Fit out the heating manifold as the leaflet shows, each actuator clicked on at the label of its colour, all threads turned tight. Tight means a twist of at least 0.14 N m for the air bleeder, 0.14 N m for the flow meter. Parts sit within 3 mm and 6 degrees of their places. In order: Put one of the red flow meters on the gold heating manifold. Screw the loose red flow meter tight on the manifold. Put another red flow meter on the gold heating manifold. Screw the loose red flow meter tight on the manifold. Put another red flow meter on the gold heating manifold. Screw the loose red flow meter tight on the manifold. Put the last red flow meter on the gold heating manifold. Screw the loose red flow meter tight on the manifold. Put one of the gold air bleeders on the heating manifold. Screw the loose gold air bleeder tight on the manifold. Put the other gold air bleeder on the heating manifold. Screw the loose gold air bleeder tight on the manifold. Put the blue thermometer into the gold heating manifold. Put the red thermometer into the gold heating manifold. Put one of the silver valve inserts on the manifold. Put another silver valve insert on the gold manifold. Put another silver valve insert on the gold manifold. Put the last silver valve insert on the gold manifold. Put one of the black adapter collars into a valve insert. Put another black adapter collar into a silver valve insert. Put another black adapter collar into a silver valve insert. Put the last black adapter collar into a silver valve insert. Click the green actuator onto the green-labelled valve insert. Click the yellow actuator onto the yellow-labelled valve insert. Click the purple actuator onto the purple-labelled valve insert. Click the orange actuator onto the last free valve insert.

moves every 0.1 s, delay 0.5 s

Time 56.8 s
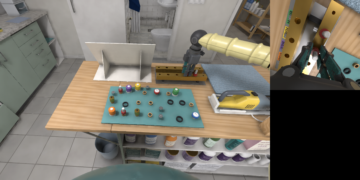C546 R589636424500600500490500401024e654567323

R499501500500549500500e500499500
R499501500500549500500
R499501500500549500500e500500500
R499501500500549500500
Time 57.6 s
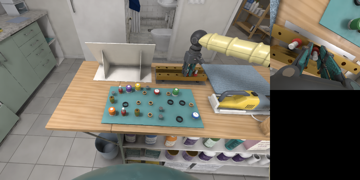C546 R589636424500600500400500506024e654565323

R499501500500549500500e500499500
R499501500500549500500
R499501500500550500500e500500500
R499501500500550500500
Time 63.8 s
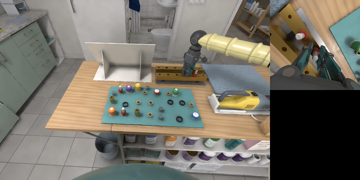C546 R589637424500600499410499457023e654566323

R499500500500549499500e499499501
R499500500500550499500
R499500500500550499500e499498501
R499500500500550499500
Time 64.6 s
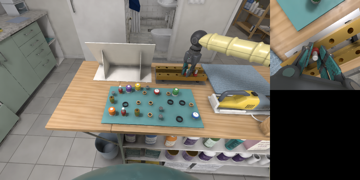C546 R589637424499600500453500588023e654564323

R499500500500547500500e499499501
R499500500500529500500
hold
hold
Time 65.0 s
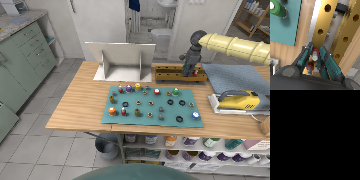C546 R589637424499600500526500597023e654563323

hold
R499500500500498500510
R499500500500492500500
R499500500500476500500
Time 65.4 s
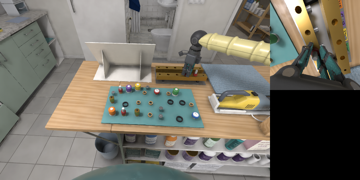C546 R589637424500600500565500576023e653562323

R499499500500459500500e500504501
R499499500500451500500
R500500499500450500500e500504501
R499499500500451500500
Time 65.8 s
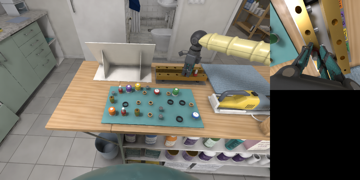C546 R589637424500600500561500579034e653562323

R499499500500450500500e500502500
R500499500500450500500
R500500499500450500500e500505501
R499499499500450500500
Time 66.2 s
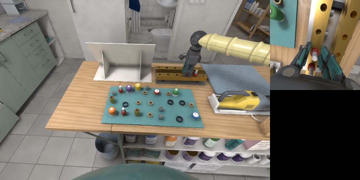C546 R589637424499600500497500600033e653564323

R500500499500450500500e501503499
R499499500500450500500
R499500500500450500500e500502500
R499499500500451500500
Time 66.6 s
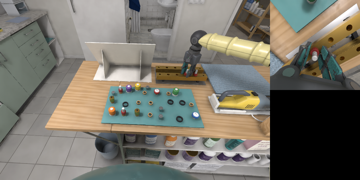C546 R589637424499600500429500570033e654565323

R500500500500450500500e501503499
R500500500500450500500
R500500500500450500500e501503499
R499499500500450500500
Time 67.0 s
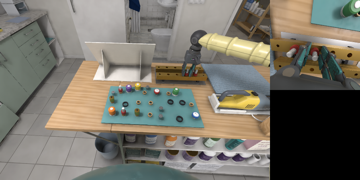C546 R589637424499600500400499501033e654565323

R499500499500450500500e500504501
R499499500500451500500
R500500500500451500500e500501500
R499500500500450500500
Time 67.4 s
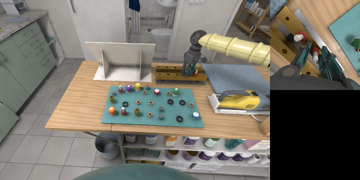C546 R589636424500600500427500432033e654566323

R499499500500450500500e501503499
R499498500501453500500
R500500499500464500500
R500500499500478500467e501502499
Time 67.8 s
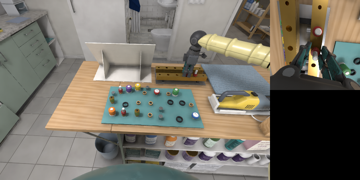C546 R589637424500600500494500400033e654567323

hold
R499500500500503500500
R499499500500523500500
R499499500500541500500e500500500
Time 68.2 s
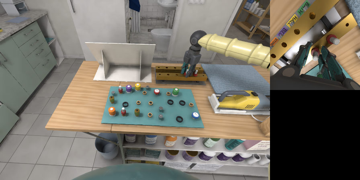C546 R589637424500600500558500419033e654567323

R499499500500549500500
R499499500500550500500e499498501
R499499500500549499500
R499499500500549499500e499500501
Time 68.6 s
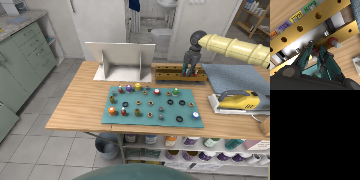C546 R589637424500600500552500415024e654567323

R499499500500550500500
R499499500500549500500e500500500
R499499500500549500500
R499499500500549500500e500499500
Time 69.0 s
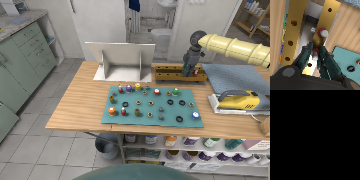C546 R589637424500600500480500402024e654567323

R499499500500549499500
R499499500500549500500e499498501
R499499500500549500500
R499499500500549499500e499498501
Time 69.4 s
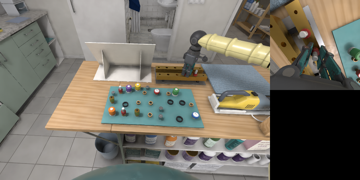C546 R589637424500600499418500443023e654566323

R499499500500549499500
R499499500500550500500e500499500
R499499500500549499500
R499499500500549499500e499499501
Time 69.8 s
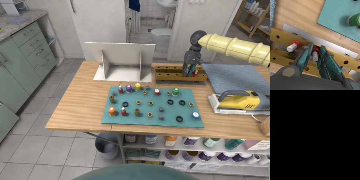C546 R589637424499600499401500514023e653565323

R499499500500549499500
R499499500500550500500e500499500
R499499500500550500500
R499499500500549499500e499499501
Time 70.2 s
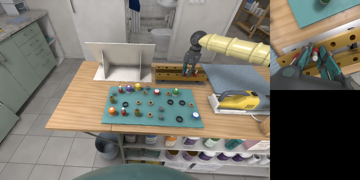C546 R589637424499600500437500578023e653564323

R499499500500549499500
R499499500500546500500
R499499500500528500500e500500500
R499499500500510500500
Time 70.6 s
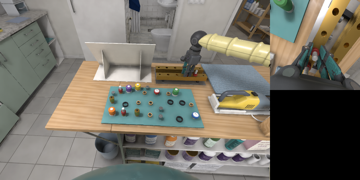C546 R589638424499600500508500600023e653564323

hold
hold
R499499500500497500510
R499499500500492500500
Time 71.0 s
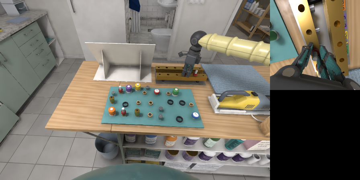C546 R589638424500600500564500577023e653563323

R499499500500475500500
R499499499500458500500e501502499
R499499499500450500500
R500500500500449500500e501503499
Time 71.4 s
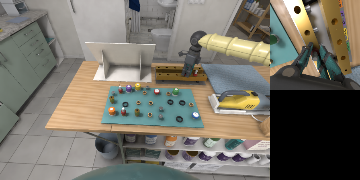C546 R589637424500600500564500577024e653563323

R500500500500449500500
R500500499500449500500e500504501
R499499500500449500500
R499500500500449500500e501503499
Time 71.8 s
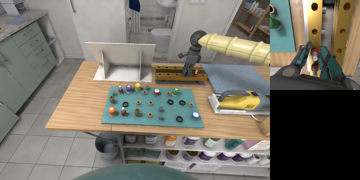C546 R589637424500600500515500599034e653563323

R499499500500450500500
R500499499500450500500e501503499
R500499499500449500500
R500500500500449500500e499503502
